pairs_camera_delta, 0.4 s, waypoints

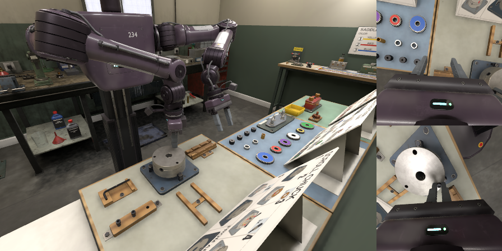R -54 70 712, -1 87 49, -18 -49 86, 11. L 155 0 755, 31 94 14, -73 33 -60, 60. Base. Camera 1375, 1 -87 -49

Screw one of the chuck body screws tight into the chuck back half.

R: position x=-1 y=-1 z=+0 rotation rx=+0.0 ry=+0.8 rz=+0.6 grip=+15 | L: position x=+0 y=+0 z=+0 | base forward=+0 left=+0 turn_left=+0.0
